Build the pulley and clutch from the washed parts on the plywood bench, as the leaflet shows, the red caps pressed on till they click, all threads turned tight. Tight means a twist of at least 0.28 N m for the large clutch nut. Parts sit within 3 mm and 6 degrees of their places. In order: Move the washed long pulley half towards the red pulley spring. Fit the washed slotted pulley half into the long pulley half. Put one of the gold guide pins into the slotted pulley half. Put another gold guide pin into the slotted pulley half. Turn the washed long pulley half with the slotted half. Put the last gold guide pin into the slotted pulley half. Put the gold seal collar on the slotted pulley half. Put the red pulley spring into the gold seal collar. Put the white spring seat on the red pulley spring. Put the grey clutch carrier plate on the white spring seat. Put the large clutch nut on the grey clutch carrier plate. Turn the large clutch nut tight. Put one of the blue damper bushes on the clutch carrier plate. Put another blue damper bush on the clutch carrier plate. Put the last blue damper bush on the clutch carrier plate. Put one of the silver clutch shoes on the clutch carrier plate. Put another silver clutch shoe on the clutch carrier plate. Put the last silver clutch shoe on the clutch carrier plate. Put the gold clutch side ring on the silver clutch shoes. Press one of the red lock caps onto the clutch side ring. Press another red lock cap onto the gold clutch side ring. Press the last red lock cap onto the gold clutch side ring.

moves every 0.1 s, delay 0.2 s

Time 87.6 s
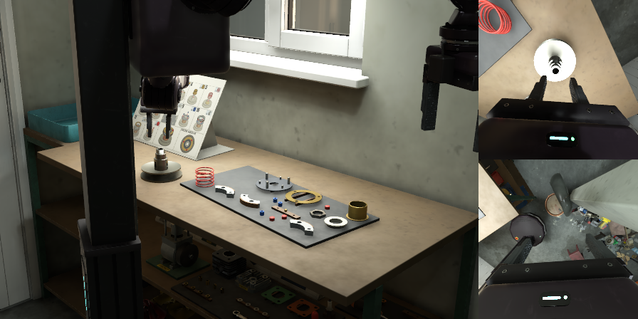C518 R578564465500600500533500406110e535447511 L434635715492600503401491514046e447580630

L500491506497545510500
L502492505496549511500e486498497
L504493504494552512500
L506494503492553513500
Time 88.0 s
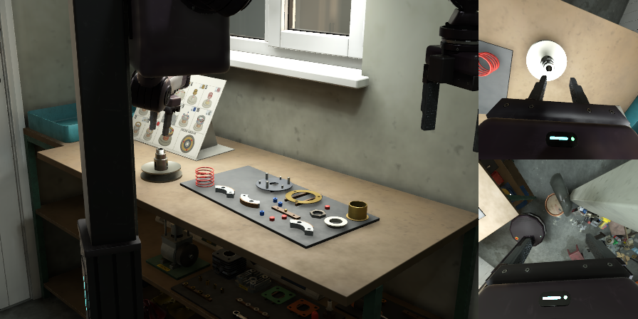C518 R578564465500600500533500406110e535447511 L434632718480598508435480574046e440580628

L508496500490555513500
L510497498488555513500
L511499495487554514500e484496497
L512501493487552514500e484495498
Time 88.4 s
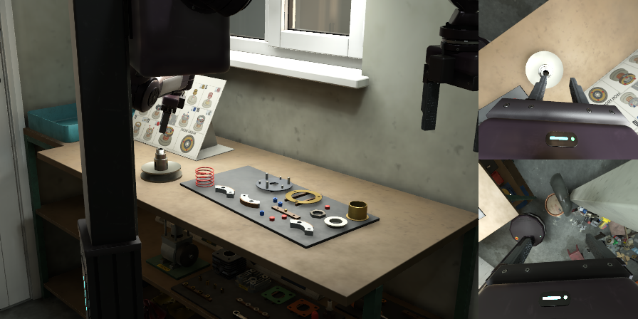C518 R578564465500600500533500406110e535447511 L438630719469594515515489598046e432579625

L513503491486550514500e485495496
L512505489485548513500
L511506487486544512500
L510506486487539511500
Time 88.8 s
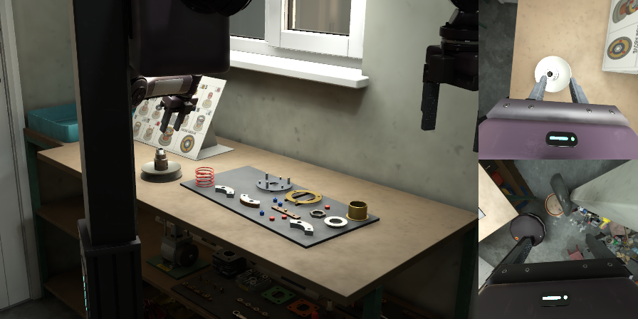C518 R578564465500600500533500406110e535447511 L444631715464591522579518558046e425576623

L509506486488535510500
L507505487489530509500
L505504489491524507500
L504503492493518505500
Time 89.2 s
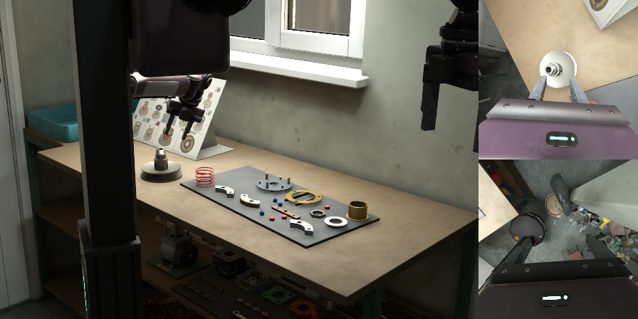C518 R578564465500600500533500406110e535447511 L448634709462589526592538505046e419574621

L503503494495511503500
L501501497498505502500
hold
L499500499500500500500
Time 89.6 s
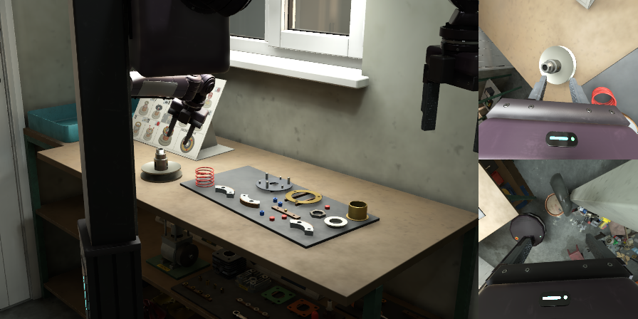C518 R578564465500600500533500406110e535447511 L450635707462589526589543484046e417573621

hold
hold
L500499500
L502499501500502500500
L506499502499506500500
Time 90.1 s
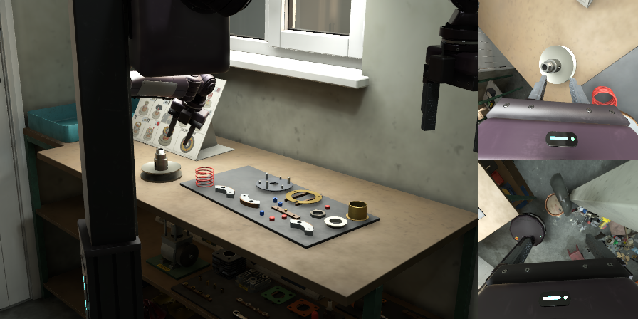C518 R578564465500600500533500406110e535447511 L450635707462589526589543484046e417573621

L512500503499511500500
L518500504499516501500
L524499504499520502500
L530499504499524502500e502499508
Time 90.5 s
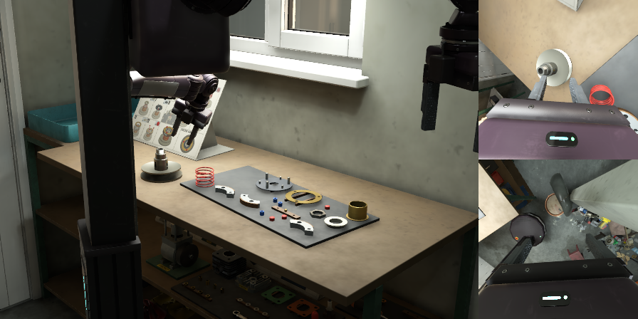C518 R578564465500600500533500406110e535447511 L455635708465589531585544470046e417573622

L535499504499529503500e503500509
L541499502500533504500e502499511
L545499500500537506500e501498512
L548498496501540507500e502498513
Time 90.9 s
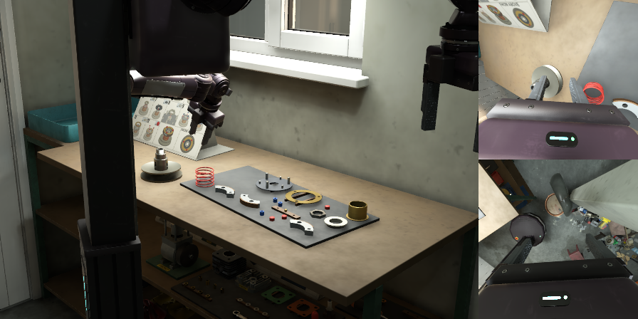C518 R578564465500600500533500406110e535447511 L471635710477588542562547437046e418572626

L550498493502543508500e502498514
L552499488503545509500e502497514
L553499483504547510500e503497515
L553499477506548512500e503496515
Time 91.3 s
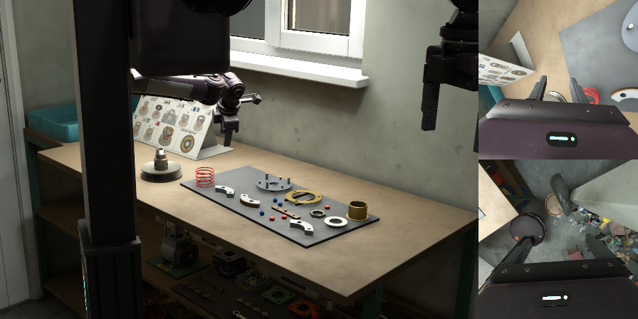C518 R578564465500600500533500406110e535447511 L493635707497584553505553416046e418571632

L551500472508549512500e503496515
L548501467510550512500e502495515
L543502462511550513500e502495515
L538503459512549512500e503494515
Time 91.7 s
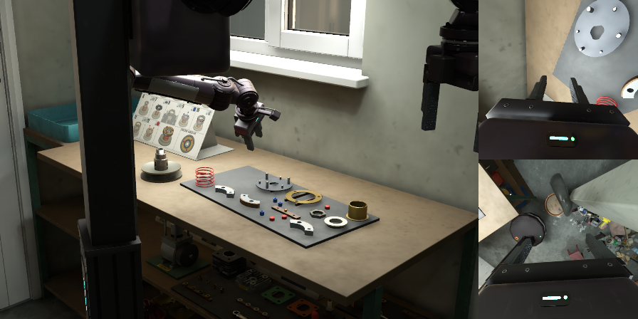C518 R578564465500600500533500406110e535447511 L516635695523580556439556445046e419569639

L533504456513548511500e503494514
L527504453515547511500e502494513
L521505452516545510500e502494513
L515505453515542508500e502493513
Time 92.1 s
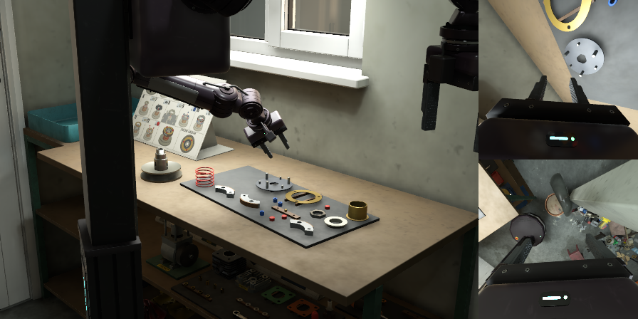C518 R578564465500600500533500406110e535447511 L531637675547576546412546514046e420566646

L510506454515540507500e502493513
L505506455515537506500e502493512
L501506458514534504500e502493510
L498505462512531503500e501493509
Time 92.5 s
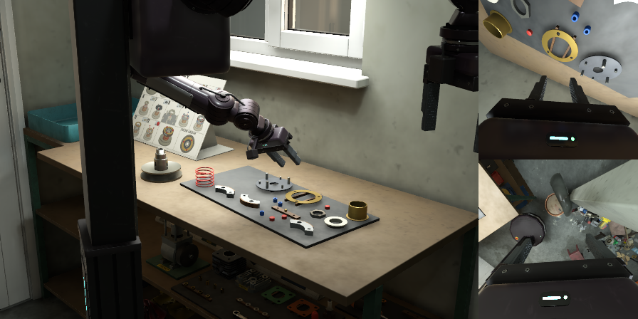C518 R578564465500600500533500406110e535447511 L536640655561573530434526571046e421563651

L495505466511528502500e501494509
L493504470510524501500e501495508
L493503475509520501500e501496507
L494503480507516501500e502497505
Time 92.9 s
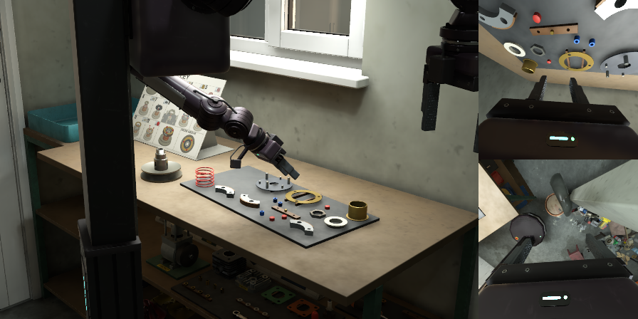C518 R578564465500600500533500406110e535447511 L535642640569571515470509595046e421560655

L494502485505512500500
L495501490503509500500
L497501494502505500500
hold
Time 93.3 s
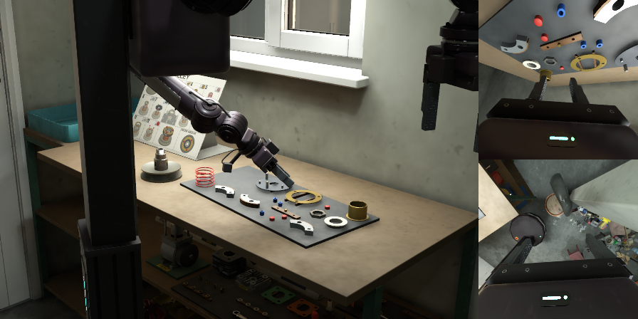C518 R578564465500600500533500406110e535447511 L532643633570571507490501599046e421558657

hold
hold
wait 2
L498499501
hold
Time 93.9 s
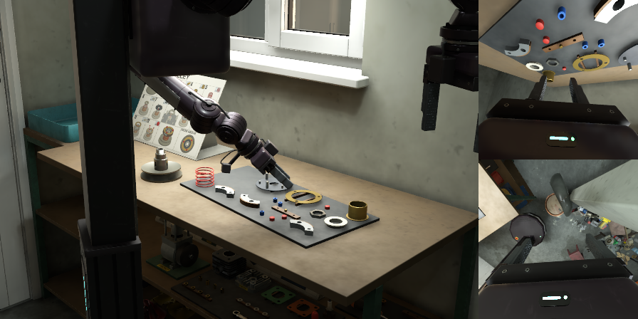C518 R578564465500600500533500406110e535447511 L532643632570571506491500600046e422558657

hold
L499502500500500500478
L500515499
L500528499
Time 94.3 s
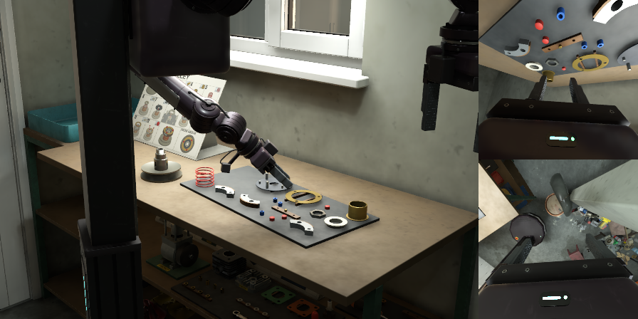C518 R578564465500600500533500406110e535447511 L532644632570571507491500600046e421558657

L500526499
L499518500
L499511500
L499506500
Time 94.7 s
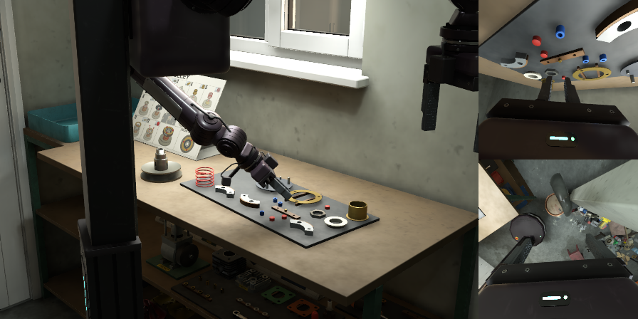C518 R578564465500600500533500406110e535447511 L532654632570571507491500600024e424563653

hold
hold
hold
L498508499499500500490
L498516499
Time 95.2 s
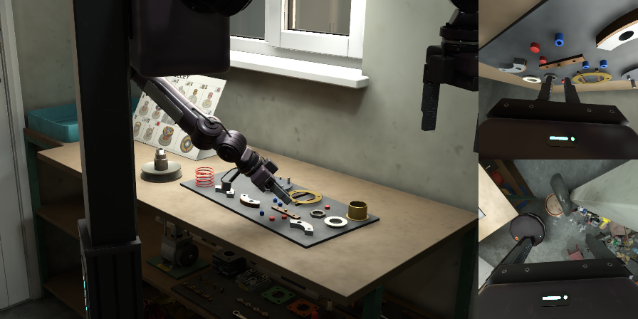C518 R578564465500600500533500406110e535447511 L532656632570571507491500600024e425564652

L499515500
L500510500
L499506500
L499503500
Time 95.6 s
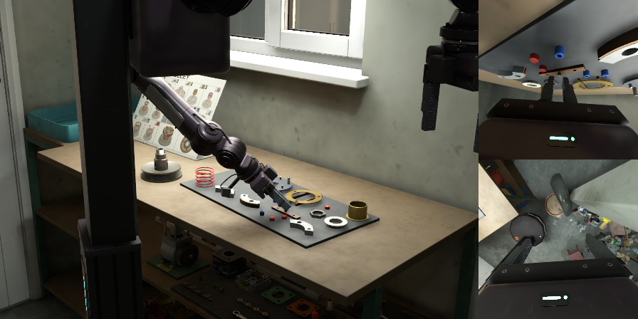C518 R578564465500600500533500406110e535447511 L532662632570571506491501600014e427567650

hold
hold
hold
L499499500
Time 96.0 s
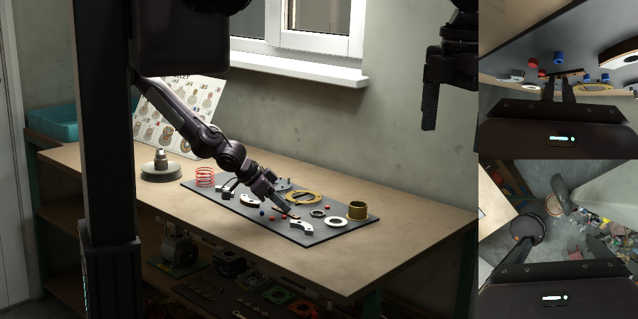C518 R578564464500600500533500406110e535447511 L532663632571571506491501600014e427567650

L499497500
hold
L499498500
hold
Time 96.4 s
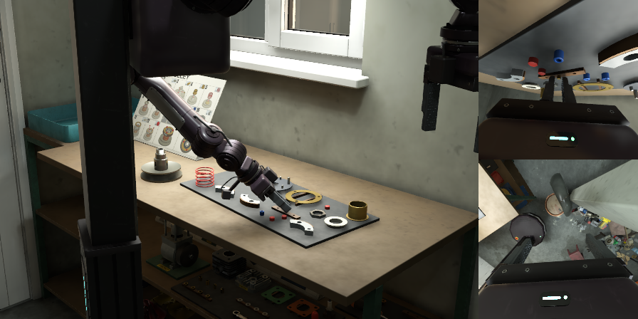C518 R578564465500600500533500406110e535447511 L532662632570571506491501600014e427566650

L499499500500500500486
hold
hold
hold
hold
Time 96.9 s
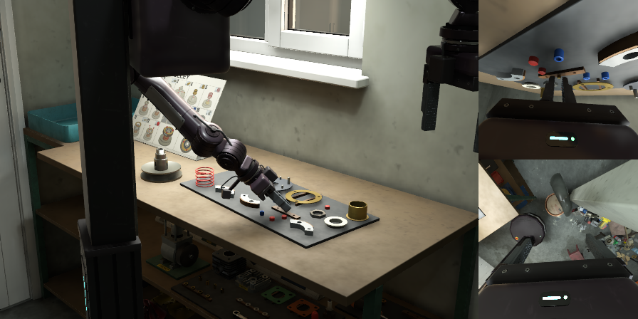C518 R578564464500600500533500406110e535447511 L532662632570571506491501600014e427566650

hold
L499499500
L499498500
L499498500
L499497500
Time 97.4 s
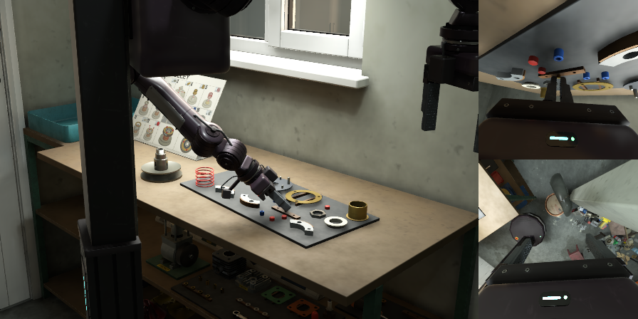C518 R578564464500600500533500406110e535447511 L532661632570571506491501600007e426566650

L499496500
L499496500
L499494500
L499491500
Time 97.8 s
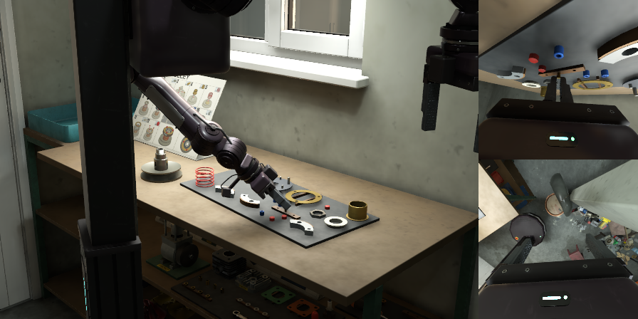C518 R578564465500600500533500406110e535447511 L532660632570571506491501600007e426566651

L499491500
L499493500
L499496500
hold
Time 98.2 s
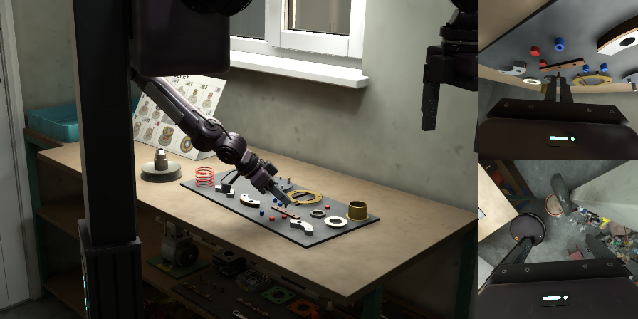C518 R578564465500600500533500406110e535447511 L532657632570571506491501600007e425564652

hold
L499481502501499499500e493493504
L499464506501498498500e489486510
L499464513502495497500
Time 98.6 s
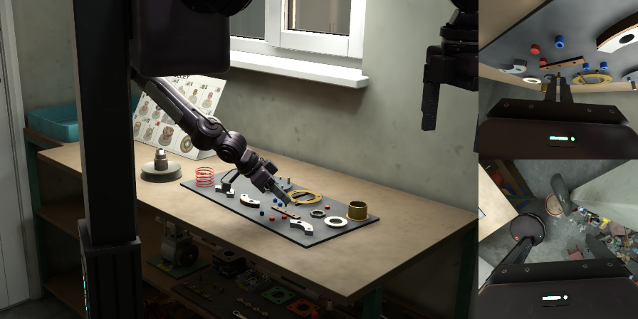C518 R578564465500600500533500406110e535447511 L532653633571571507490500600007e424563653

L499473523504491495500
L499476534507486493500
L499476542508482491500
L498475546508480490500
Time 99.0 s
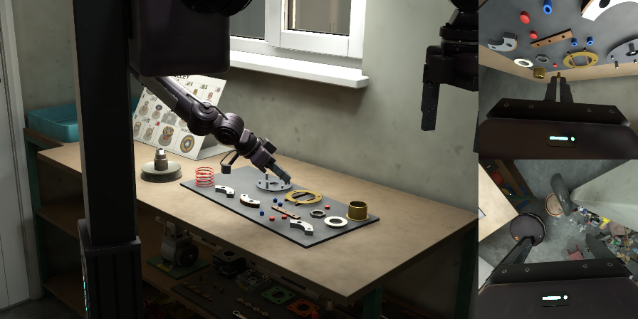C518 R578564465500600500533500406110e535447511 L532640642573565520477495597007e419558656

L496474546508480490500
L492474546508479490500
L489474546507479489500
L483473544506478489500
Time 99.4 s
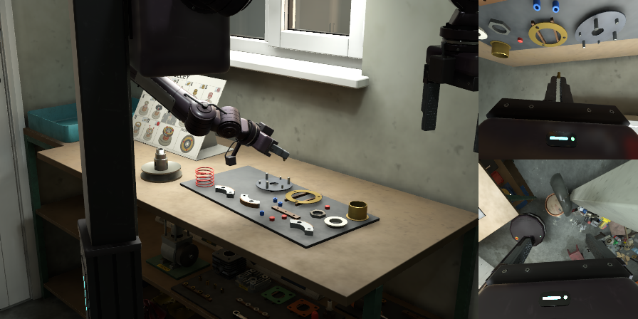C518 R578564465500600500533500406110e535447511 L531629663572550549448491585007e417560652

L477473543504477488500e496508483
L472473542503477488500
L468473541502477488500
L465473539500477487500
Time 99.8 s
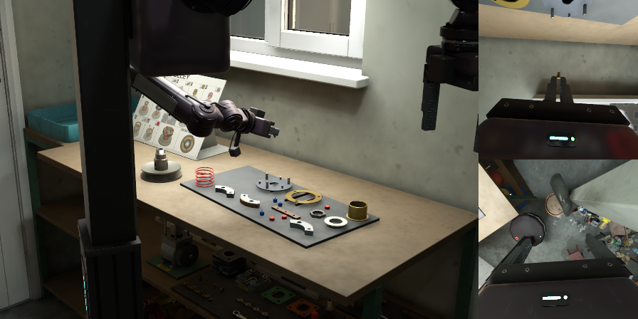C518 R578564465500600500533500406110e535447511 L522617682558535573422497563007e415562646

L463475537499477487500
L460478534498476486500
L456482531497476485500e492507476
L453485527496477485500e488508466
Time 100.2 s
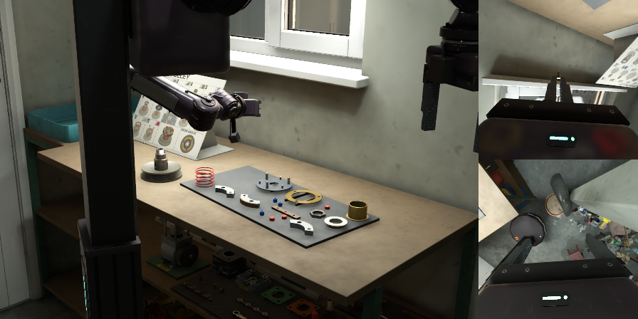C518 R578564465500600500533500406110e535447511 L506607698535527590407516532007e412562642

L450488523495478484500e488505467
L447491521493479483500e488498477
L447494520493479483500e488494485
L447498517492479481500
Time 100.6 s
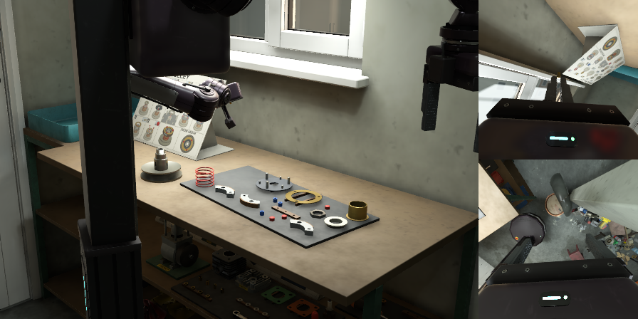C518 R578564464500600500533500406110e535447511 L485601710511530595408540498007e406563630

L446503514490479480500
L447508510489480478500
L448512506488480477500
L450515502488481476500
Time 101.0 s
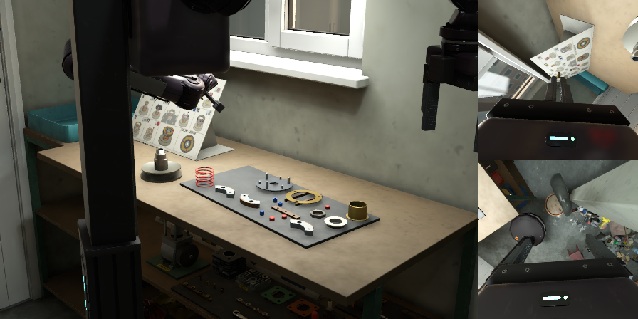C518 R578564465500600500533500406110e535447511 L462603716492543590430562464007e399558622

L454517500488483476500e495496455
L459520498488484475500
L463522495488485475500
L468525492488486474500
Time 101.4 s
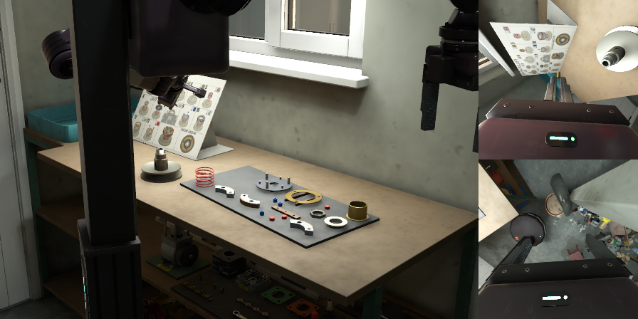C518 R578564465500600500533500406110e535447511 L441610717488562577469572438007e396556604

L471528490488486473500
L476529489488487472500
L481529488488487471500
L485527487488488471500
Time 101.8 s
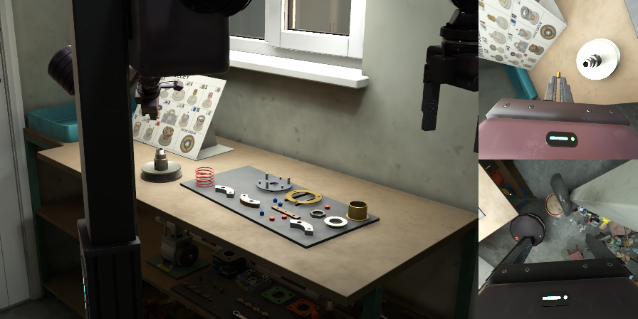C518 R578564464500600500533500406110e535447511 L428622714501577564512563423007e406563594

L490525487489489472500
L494523487490489472500
L498523487491489472500
L501525488492489472500
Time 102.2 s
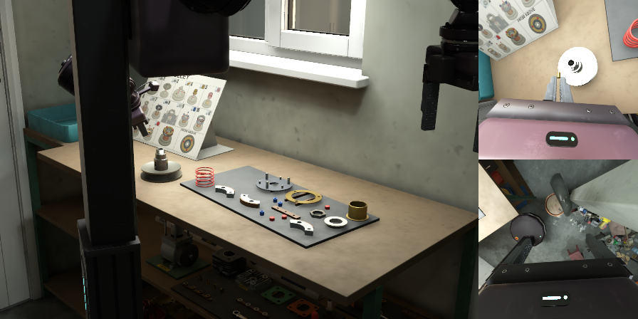C518 R578564465500600500533500406110e535447511 L424633708526581553549536421007e409566597

L502528490492490472500
L503527493494493479500
L503523498497496488500
L502517500498498495500
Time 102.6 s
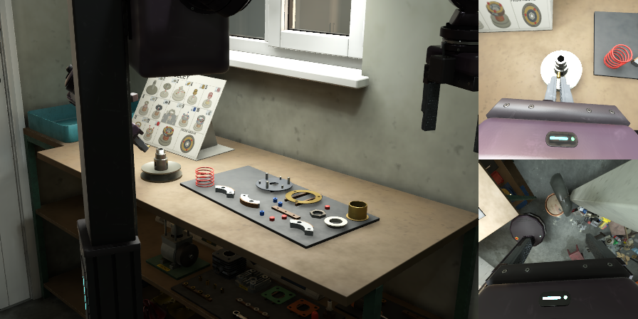C518 R578564465500600500533500406110e535447511 L425645704549572549568504427007e411569604

L500510501
hold
L500501499
hold
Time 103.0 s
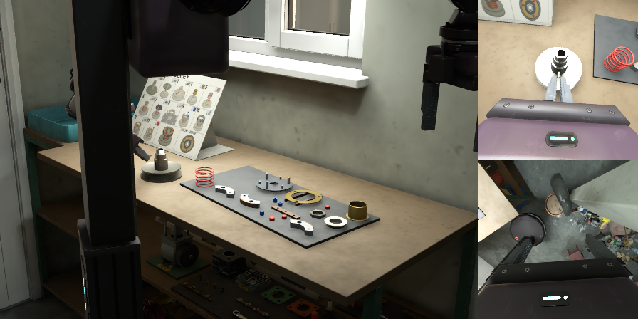C518 R578564465500600500533500406110e535447511 L426650704551571549569500428007e412570607

hold
hold
L502509501500498500500
L504517502500496500500
L504516503501496500500
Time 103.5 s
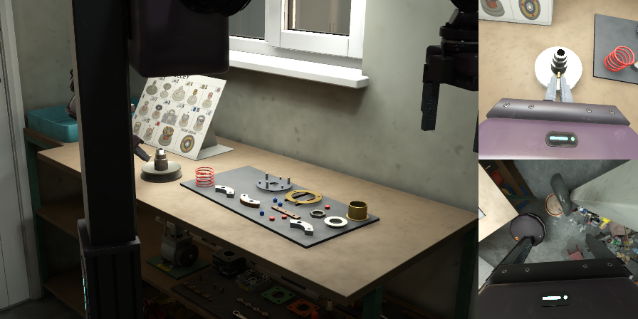C518 R578564465500600500533500406110e535447511 L426651704551571549570500428007e412570607

L504510503501497500500
L504505504500498500500
L504501505
L503499504
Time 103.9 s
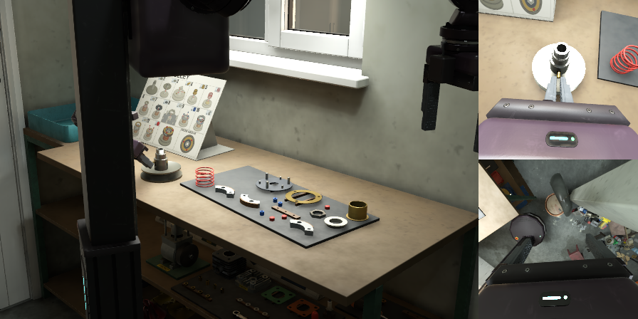C518 R578564465500600500533500406110e535447511 L428657706548570552573500432007e415572608

hold
L500500500
L500500500
hold
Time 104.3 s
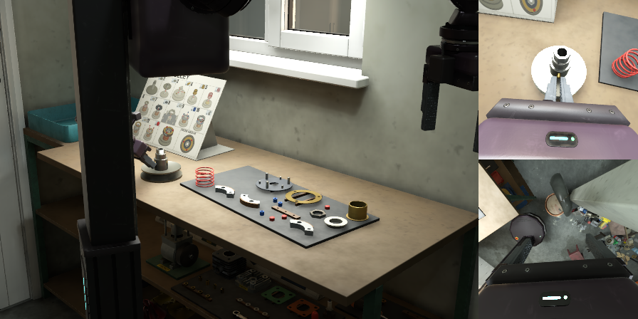C518 R578564465500600500533500406110e535447511 L429657707548571552574500432007e416573609

hold
L500500500
hold
L500500499
L500499499
L500499500
hold
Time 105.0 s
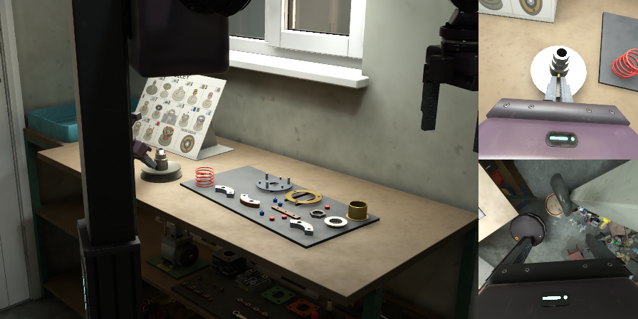C518 R578564465500600500533500406110e535447511 L430657707548571552574500432007e416573609

L499499501
hold
L499500500
L499501500
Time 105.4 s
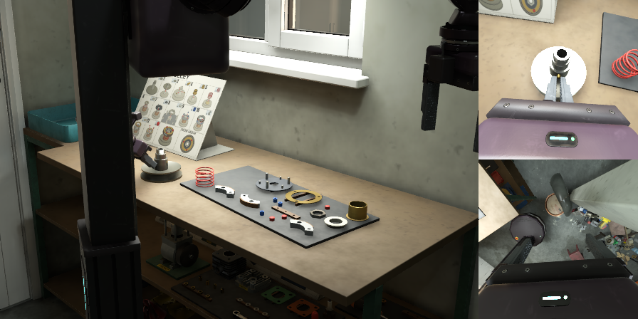C518 R578564465500600500533500406110e535447511 L430657708548571552574500432007e416573609

L500501500
L500500499
hold
L500500500
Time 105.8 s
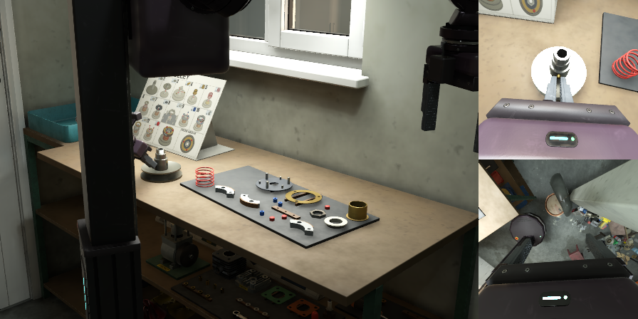C518 R578564464500600500533500406110e535447511 L430657708548571552574500432007e416573609

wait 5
L500500499
hold
hold
hold
L501501500
hold
L501501501
L502501501
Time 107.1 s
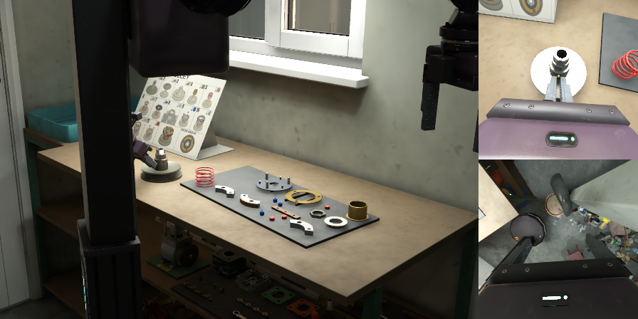C518 R578564465500600500533500406110e535447511 L430657708548570553574500433007e416573609

hold
hold
L501501501
hold
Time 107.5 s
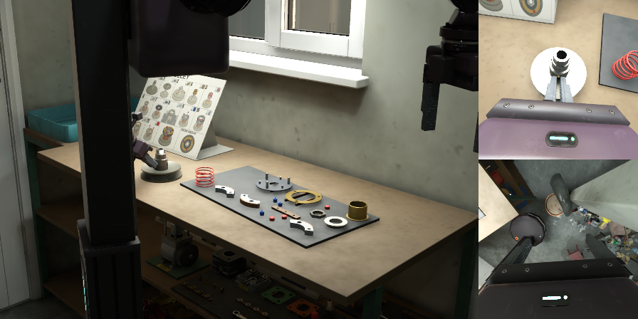C518 R578564464500600500533500406110e535447511 L430657708548570552574500433007e416573609

hold
L501501500500500500510
hold
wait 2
L497499500
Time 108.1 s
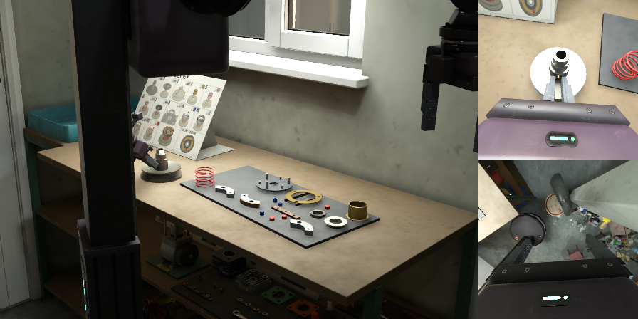C518 R578564465500600500533500406110e535447511 L431657708548570552574500433017e416573609

L494499497
L492500496
hold
hold
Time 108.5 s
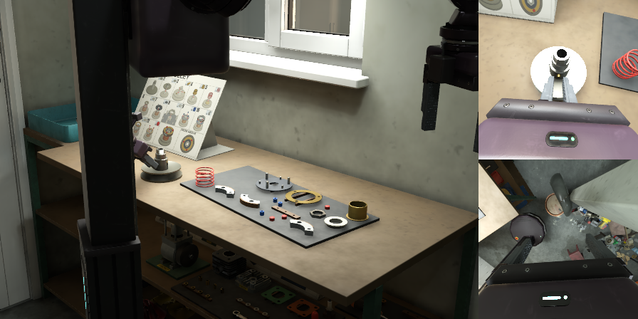C518 R578564465500600500533500406110e535447511 L429657707548571552574500432017e416573609

L500499500
hold
L500500500500500500483
hold
hold
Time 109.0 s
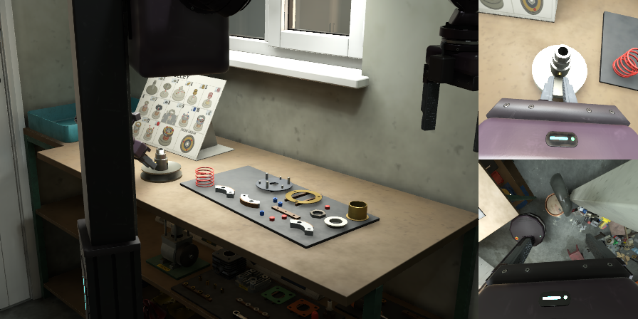C518 R578564465500600500533500406110e535447511 L429657707548571552574500432017e415573609

L499499499
hold
hold
L500500501
L502500502
